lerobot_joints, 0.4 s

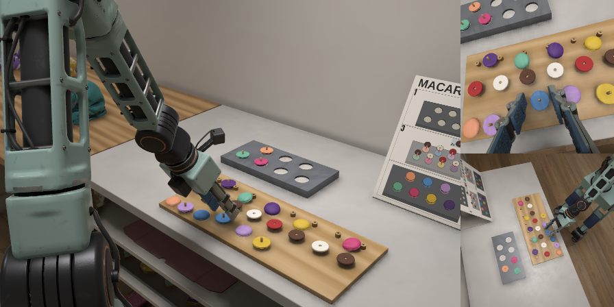R joints -38 22 -23 131 -86 9 -64, 520 73 851, 53 -13 -84, -24 -97 0, 43. Torso joints 274. Camera -259 -383 1421, 78 43 -44, 47 -88 -3
{"j1.pos": -37.8, "j2.pos": 21.8, "j3.pos": -22.5, "j4.pos": 130.5, "j5.pos": -86.1, "j6.pos": 8.7, "j7.pos": -63.5, "grip.pos": 31, "t1.pos": 274.4}

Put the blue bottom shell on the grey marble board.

{"j1.pos": -38.9, "j2.pos": 23.5, "j3.pos": -23.7, "j4.pos": 130.9, "j5.pos": -97.9, "j6.pos": 8.0, "j7.pos": -50.9, "grip.pos": 31, "t1.pos": 274.8}
